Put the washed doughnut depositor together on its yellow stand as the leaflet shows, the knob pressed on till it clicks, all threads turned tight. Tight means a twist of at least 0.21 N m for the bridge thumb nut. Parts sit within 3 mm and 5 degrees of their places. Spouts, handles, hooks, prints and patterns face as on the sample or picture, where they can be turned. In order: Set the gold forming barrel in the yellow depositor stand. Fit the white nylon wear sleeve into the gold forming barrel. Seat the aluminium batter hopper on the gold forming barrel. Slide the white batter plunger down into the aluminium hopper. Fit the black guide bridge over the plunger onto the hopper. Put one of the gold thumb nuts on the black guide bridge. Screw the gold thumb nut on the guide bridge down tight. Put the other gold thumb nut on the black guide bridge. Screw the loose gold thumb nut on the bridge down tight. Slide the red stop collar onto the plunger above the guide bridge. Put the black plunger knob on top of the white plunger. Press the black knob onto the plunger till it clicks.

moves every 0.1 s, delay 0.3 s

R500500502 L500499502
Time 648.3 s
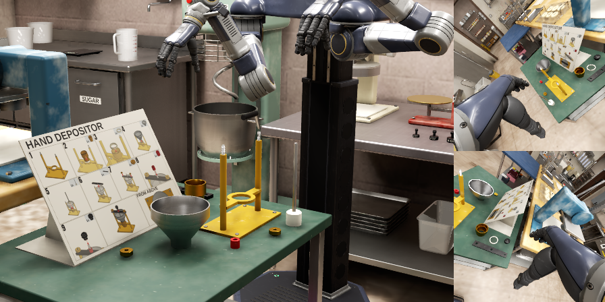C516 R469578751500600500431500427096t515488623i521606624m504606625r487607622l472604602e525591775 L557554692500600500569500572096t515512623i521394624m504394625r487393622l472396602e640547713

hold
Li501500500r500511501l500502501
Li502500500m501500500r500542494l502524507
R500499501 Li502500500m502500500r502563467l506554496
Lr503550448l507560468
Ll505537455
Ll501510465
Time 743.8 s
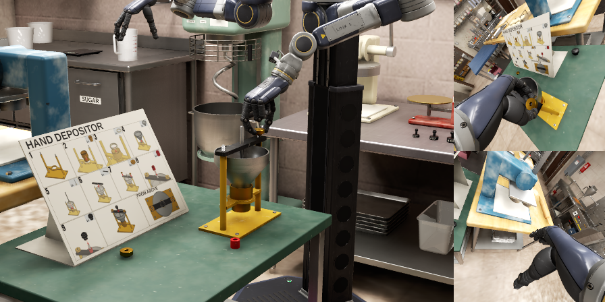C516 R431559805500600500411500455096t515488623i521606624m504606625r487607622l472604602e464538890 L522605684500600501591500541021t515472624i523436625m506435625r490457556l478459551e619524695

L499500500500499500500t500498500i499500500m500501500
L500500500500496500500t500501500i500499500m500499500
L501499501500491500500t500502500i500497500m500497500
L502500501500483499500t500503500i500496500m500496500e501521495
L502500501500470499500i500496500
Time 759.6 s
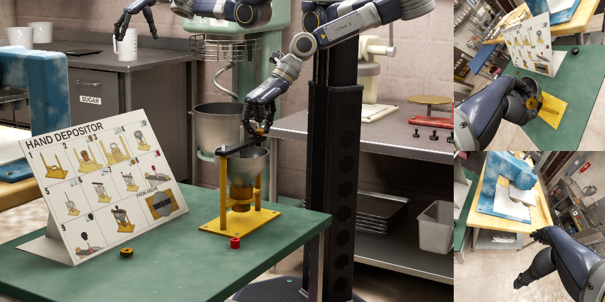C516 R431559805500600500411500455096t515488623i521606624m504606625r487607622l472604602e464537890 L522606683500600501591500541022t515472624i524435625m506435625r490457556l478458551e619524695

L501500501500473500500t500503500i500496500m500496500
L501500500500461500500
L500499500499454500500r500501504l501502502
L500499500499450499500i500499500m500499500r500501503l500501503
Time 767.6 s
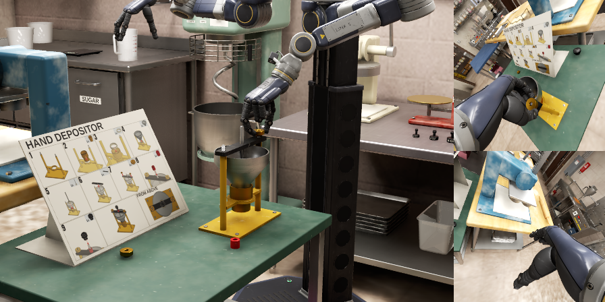C516 R431559805500600500411500455096t515488623i521606624m504606625r487607622l472604602e464538890 L522606683500600500590500545025t516474624i523435625m506433625r490458556l478458551e619525695

L500499500499450500500t500502500i500499500r500501506l500501503
L500499501499449500500r500501505l501503504e440524468
L501500501500449499500l501501505e436516473
L501500501500449499500i500499500m500499500r500500502e434497479
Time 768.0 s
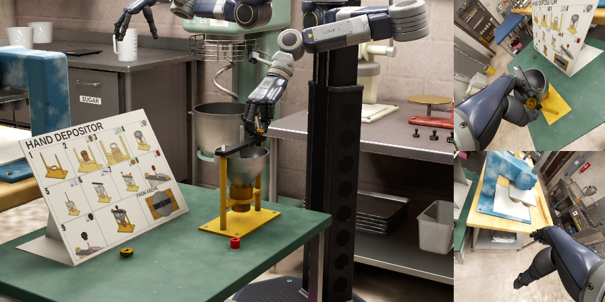C516 R431559805500600500411500455096t515488623i521606624m504606625r487607622l472604602e464538890 L522606683500600501556499583031t516476624i523431625m506430625r490458556l478459552e613539688

Re500500499 L501500501500449499500r500500502l500500503e436474485
L502499501500448498500r500500502e442462493
L502498501500449499500t500498500m500501500r500501504l500500502e452461500
L501498502500456499500t500497500r500501503e465469503
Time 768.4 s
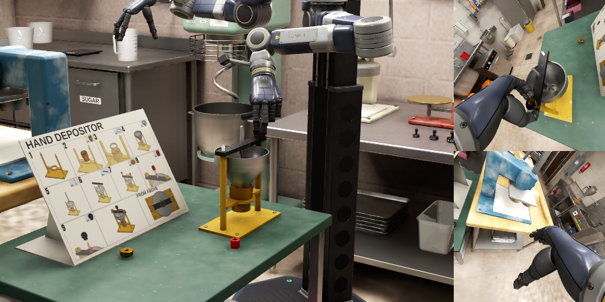C516 R431559805500600500411500455096t515488623i521606624m504606625r487607622l472604602e464538890 L522606683499600501484499599032t515477624i523430625m506430625r490459562l479461557e589545677

L500498501500466499500t500499500e477482503
L501499500500480500500t499495500i500504500m500505500e489491502
L501500500500494500500
L501500500500505500500t500496500i500504500m500505500e502502499
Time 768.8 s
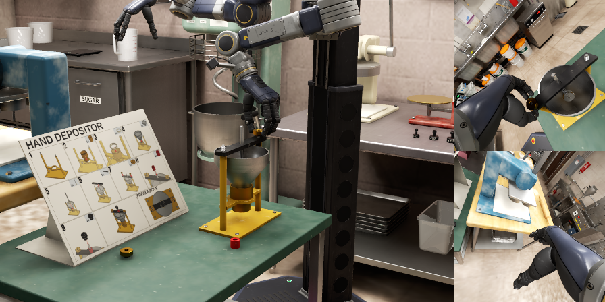C516 R431559805500600500411500455096t515488623i521606624m504606625r487607622l472604602e464538890 L522606684499600500422500563031t516475624i523429625m506430625r490460566l478461559e569530676

L502500501500511500500t500501500i500504500m501500500e504504499
L502500501500523500500t500498499i500499500m500501499e509503499
L501500500500537500500t500488497i500503499m500504498r500499498l501500499e518500499
L501499500500545500500t501479494i499507498m499508497r500500497l501500497
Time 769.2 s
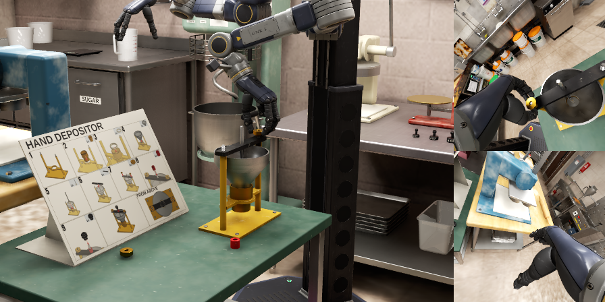C516 R431559805500600500411500455096t515488623i521606624m504606625r487607622l472604602e464538890 L522606683500600500415500553025t515473625i524433625m506434625r490460566l478461560e567528677

L501499500500547500500i499508498r500500497e531496503
L501499500500546500500t501484495r500500497l501500497
L501499500500546501500t501482495i499508498m500508498r500500497e549500509
L500499499500547501500t500486496i499507498m500506498r500500497l500500498
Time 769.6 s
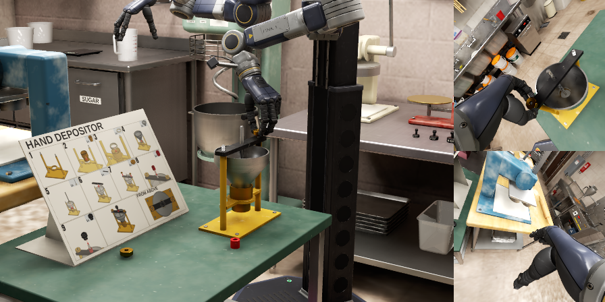C516 R431559805500600500411500455096t515488623i521606624m504606625r487607622l472604602e464538890 L522606684500600500448500585022t515471624i524433625m506435625r490460564l479461558e573527677

L500499500500547501500t500485496r500500497l500500498
L500499500499545500500t501484495l500500498e551493524
L500499500500542500500t501482494i499508498m500507497r500499497l500499498e545497525
L500499500500538501500t501479493i499509498m500508497l500499498e535496524
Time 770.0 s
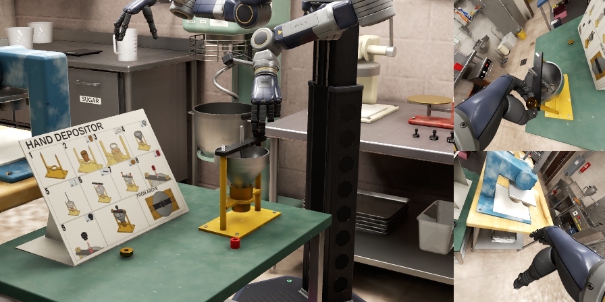C516 R431559805500600500411500455096t515488623i521606624m504606625r487607622l472604602e464538890 L522606684500600501515499599022t515471624i524434625m506435625r490460561l479460555e594526681

L500499501500533501500t501482494i499508498m500507497l500499498e526497519
L500499501500530501500t501479493i499509497m500508497r499499499e518501514
L500499501500527501500t500485496i499507498m500506498l500499499e512503509
L500498500500517501500r499499499
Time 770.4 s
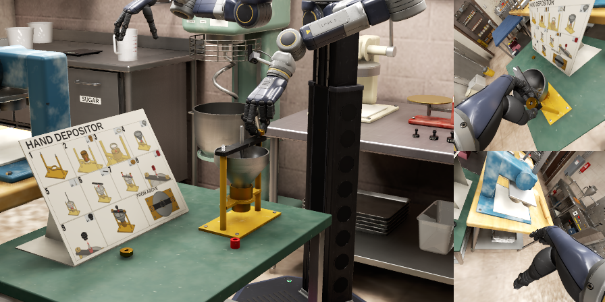C516 R431559805500600500411500455096t515488623i521606624m504606625r487607622l472604602e464538890 L523606683501600501575499566021t515471624i524434625m506435625r491459557l479459552e615523693

Lr500498499e502502501
L499499501t500482495i499508498
Lt501480493m500507497
Lt501478492i499509497m500508497
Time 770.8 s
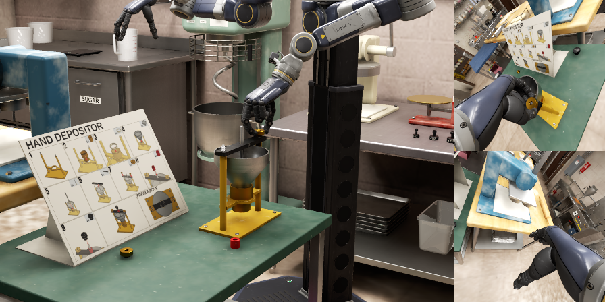C516 R431559805500600500411500455096t515488623i521606624m504606625r487607622l472604602e464538890 L522606683500600501591500541022t515471624i524434625m506435625r490458556l478458551e619523695

Lt501483495i499507498m500506498
L500499501500499500500t500495499i500502499m500502499
L500499501500497500500t500501500i500499500m500499500
L500499501500493500500t500502500i500498500m500498500
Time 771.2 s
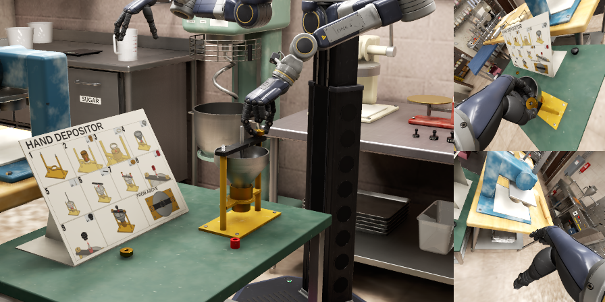C516 R431559805500600500411500455096t515488623i521606624m504606625r487607622l472604602e464538890 L522606683500600501592500540021t515471624i524434625m506436625r490457556l478458551e619524695

L500500501500487499500t500503500i500497500m500497500
L501500502500475499500t500503500i500496500m500496500e498530491
L501500501500462500500i500499500
L500499500499454500500t500502500r500501502l500501501
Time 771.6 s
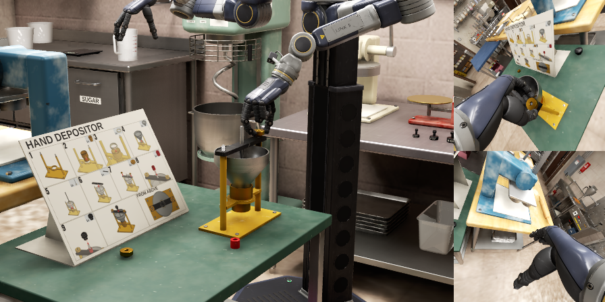C516 R431559805500600500411500455096t515488623i521606624m504606625r487607622l472604602e464538890 L522606683500600501587499550027t514475624i524432625m506433625r490457556l478458551e619527695

L500499500499450500500i500500501m500499500r500503503l501503503e451525466
L500499500499449500500t501501500r500501505l501502505
L501499500499449499500i500499500m501499500r500501504l500501503e437518473
L502500502500449498500l500500502e434497478
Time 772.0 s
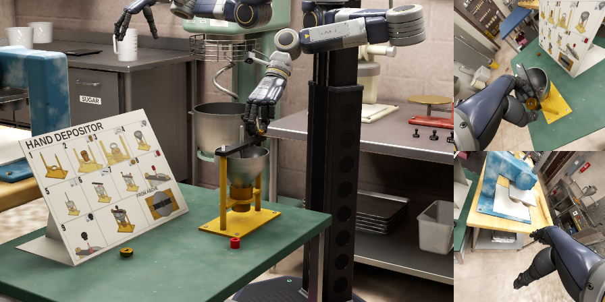C516 R431559805500600500411500455096t515488623i521606624m504606625r487607622l472604602e464538890 L522606684499600501540499592032t514477624i524431625m506430625r490458558l478460552e608542685

L502500502500448498500i500499500r500500502l500500502e436474485
L501499501500448499500r500500502e443462493
L501498501500449499500t500498500i500501500m500501500r500501504l501500504e451461500
L501498501500456499500t500496499l501500503e465469503
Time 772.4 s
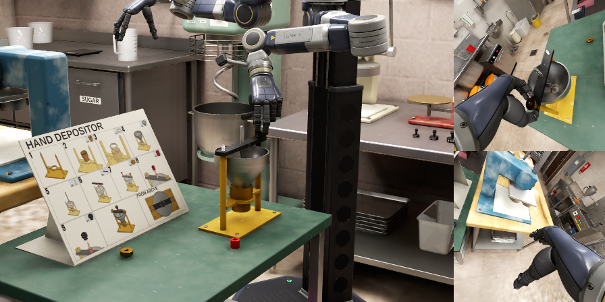C516 R431559805500600500411500455096t515488623i521606624m504606625r487607622l472604602e464538890 L522606683499600501475499597033t515477624i524430625m506429625r490459561l478461556e588545677

L501498501500466499500t500499500m500500501e478482503
L501500500500481500500t500496500i500505500m500504500e489492502
L501500500m500505500
L502499500500504500500t500496500i500505500m500505500e500502500
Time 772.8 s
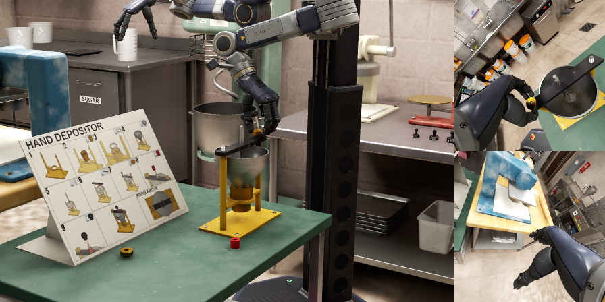C516 R431559805500600500411500455096t515488623i521606624m504606625r487607622l472604602e464538890 L522606684500600500415500553030t515475624i524430625m506430625r490460566l479461560e567529677

L501499501500511500500t500498500i500501500m500501500e503504499
L501500501500523500500t500489497i499505498m500504498r500499498l500500498
L501500501500537500500t501481494i499508497m499508496r500500497l500500497e518500499
L501499501500545500500t501479493i499510497m499510496r500500497
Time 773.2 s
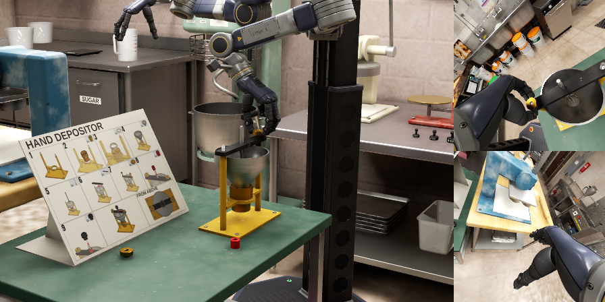C516 R431559805500600500411500455096t515488623i521606624m504606625r487607622l472604602e464538890 L522606683500600500416500555025t516473625i524434626m506434626r490460566l479461560e567529677

L501499500500547500500t500479493i499511497m500511496r500500497l501499497e533496502
L502499500500547500500t500481493i498510497m500510496r500500497
L502499500500547501500t499485496i499506499m500507498r500500497l501499498e549497510
L501499500500547501500t499483495i498507498m500508497r500500497l500500498e555499515
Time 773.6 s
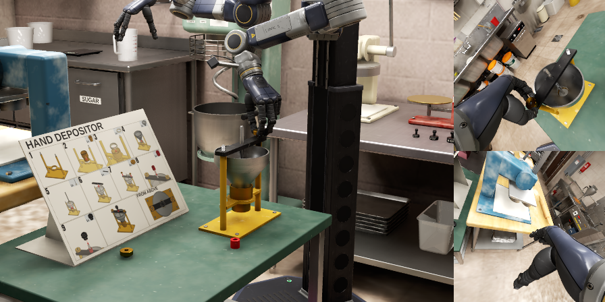C516 R431559805500600500411500455096t515488623i521606624m504606625r487607622l472604602e464538890 L522606684500600500456500590021t517470624i524435625m506434625r490460563l479461557e573528677

L501499500500546501500t499480494i499509498m500509497l500500498
L501499500500544500500t500479493i498510497m500510496r500499498l500500498e552494524
L501499500500542500500l500499498e546497526
L501499500500538501500r499499498e536496524
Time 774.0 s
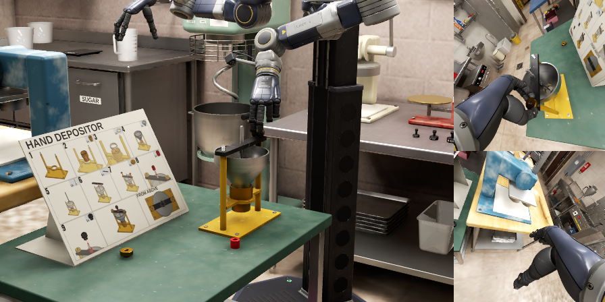C516 R431559805500600500411500455096t515488623i521606624m504606625r487607622l472604602e464538890 L522606684500600501532499595021t516471624i524436625m506434625r491460559l479460554e600525683

L501499500500533501500i499510497r499499499e526496519
L501499500500530501500e519500514
L501499500500526501500e514503510
L500499499500516501500t499486496i499506499m500507498r500499499l500499499
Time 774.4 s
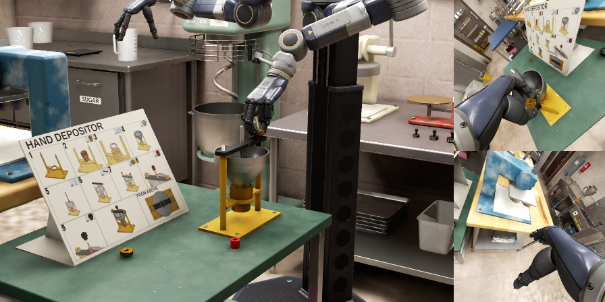C516 R431559805500600500411500455096t515488623i521606624m504606625r487607622l472604602e464538890 L522606684501600500579499562021t516470624i523436625m506434625r490459557l479459552e615523693

hold
Lt499483495i499507498m500508497r500498499
L500499500t499481494i498508497m500509496
Lt499485495i499506498m500507497r500499500
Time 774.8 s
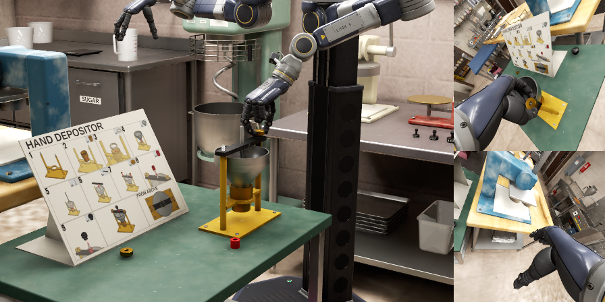C516 R431559805500600500411500455096t515488623i521606624m504606625r487607622l472604602e464538890 L522606684500600501592500540021t516471624i524436625m506434625r490458556l478458551e619524695

L500499500500499500500t500495499i500502500m500502500r500501500
L501499500500497500500t500501500i500499500m500499500
L501499500500493500500t500502500i500497500m500497500
L501500501500487500500t500503500i500496500m500496500e503518497
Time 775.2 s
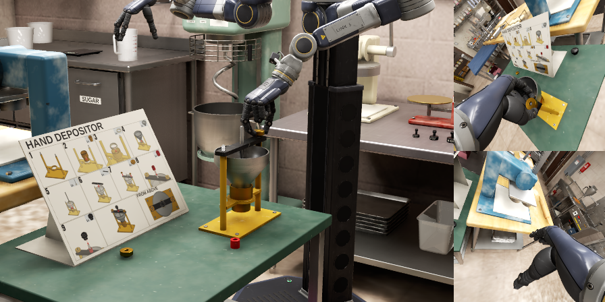C516 R431559805500600500411500455096t515488623i521606624m504606625r487607622l472604602e464538890 L522606684500600501591500541022t516472624i524436625m506435625r490457556l478458551e619524695

L501500501500475499500t500503500i500496500m500496500e499534491
L501500500500462499500t500503500i500495500r500500503l500502504
L500499500499454500500i500497500r500501504l500501503
L500499500499450500500r500502507l501502506e451526467
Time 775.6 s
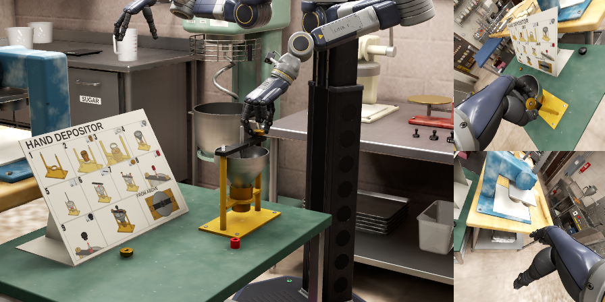C516 R431559805500600500411500455096t515488623i521606624m504606625r487607622l472604602e464538890 L522606684500600501584499554028t516475624i524433625m507431625r490458556l478458551e619527695

L500499500499449500500r500500504l500500503
L500500501500449499500t499500500r500500504l500500503e436518473
Re500500500 L501500502500449499500r500500502l500500502e434496479
Re500502500 L502500502500449499500r500501503e436473485
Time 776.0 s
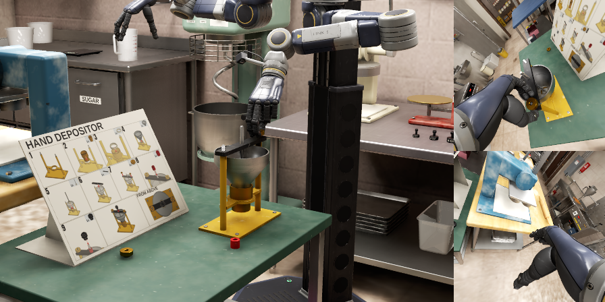C516 R431559805500600500411500455096t515488623i521606624m504606625r487607622l472604602e464538889 L522606683499600501521500598033t516477624i524429625m507429625r490459562l478460556e602545682

L501499501500449499500e443463493
L501498501500449499500t500498500i500502500m500502500l501501501e450461500
L501498501500456499500t501495499e462466504
L500498501500466499500t500499500m500501500e478480503
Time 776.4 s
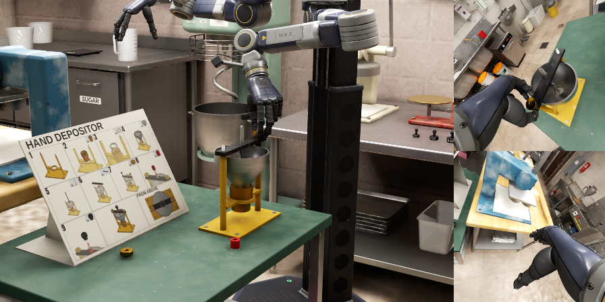C516 R431559805500600500411500455096t515488623i521606624m504606625r487607622l472604602e464538890 L522606683499600500448499585033t515477624i524429625m507429625r490460565l478460558e577537676

L501499501501481500500t500496500i500505500m500505500
hold
L502500500500504500500t500496500i500505500m500505500
L501500500500511500500t500495499i499502499m500502499
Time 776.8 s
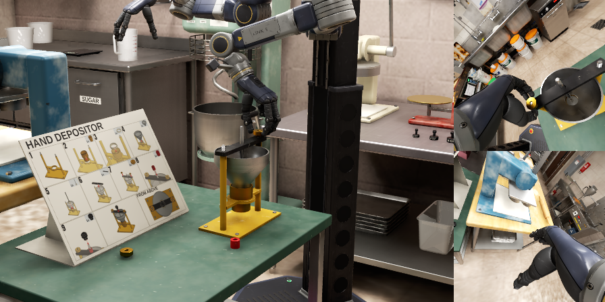C516 R431559805500600500411500455096t515488623i521606624m504606625r487607622l472604602e464538890 L522606684500600499414500550029t515475624i524431625m507431625r490460566l479461559e567528677

L501500500500523500500t501486496i499506498m499505498r500500498l500499498e507500500
L501500500500537500500t502478493i498509497m499508496r500500497l500500497e516500500
L501500500500545500500t502478492i498510497m500509496r500500497l501500497e525499500
L501499500500547500500t501478493i498511497m500510496r500500497l501499498
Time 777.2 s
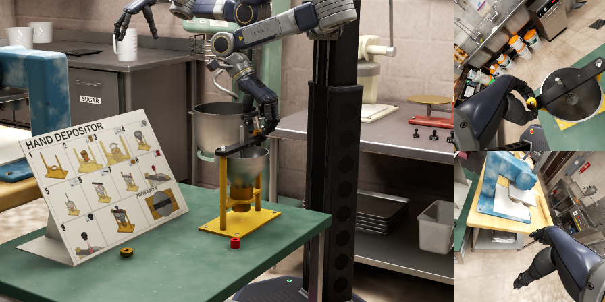C516 R431559805500600500411500455096t515488623i521606624m504606625r487607622l472604602e464538890 L522606683500600500423500564023t515473624i524435625m506435625r490460565l479461559e568528677

L501499500500546501500r500500497l501499498e538493506
L501499500500546501500r500500497l500500498
L501499500500547500500i499511497r500500497l500500498e556501514
L501499500499547500500
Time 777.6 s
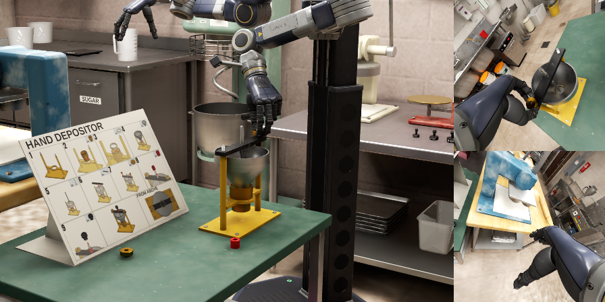C516 R431559805500600500411500455096t515488623i521606624m504606625r487607622l472604602e464538890 L522606684500600501472499596022t516471624i523435625m506435625r490460562l479460556e577527677

L501499500500546501500r500499497l500499498
L501499500500544501500e546493528
L500499500500539501500e535497523
L500499500500534501500t500478493r499499499l500499499e525501518
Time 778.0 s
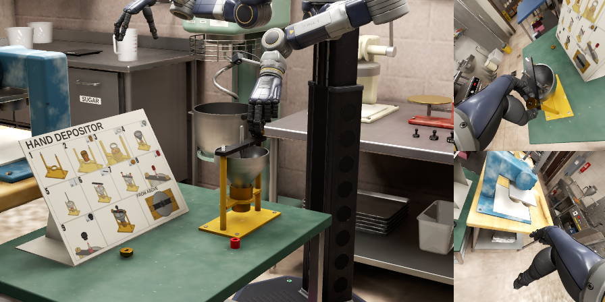C516 R431559805500600500411500455096t515488623i521606624m504606625r487607622l472604602e464538889 L522606684501600501548499588021t516472624i524435625m506435625r490460558l479460553e605524686

L500500500500530500500e518503512
L500499500500525501500e510504508
L500499500500514501500r500498499
hold
